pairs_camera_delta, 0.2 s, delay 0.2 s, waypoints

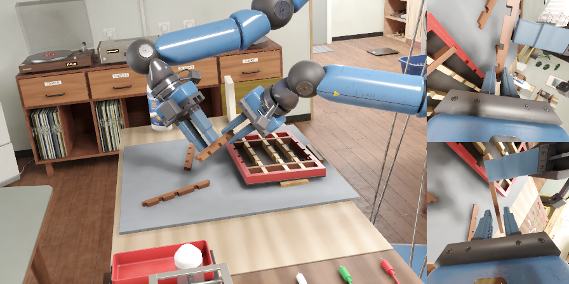R -15 -3 1060, 60 80 0, 65 -48 -59, 27. L 40 -19 1119, -65 47 60, -60 -80 -1, 15. Base. Camera 499, -8 -93 -37

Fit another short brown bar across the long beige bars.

R: position x=+7 y=+10 z=+1 rotation rx=+0.3 ry=+0.2 rz=+0.2 grip=-27 | L: position x=+0 y=+0 z=-1 rotation rx=+0.0 ry=-0.2 rz=-0.1 grip=-15 | base forward=+0 left=+0 turn_left=+0.0
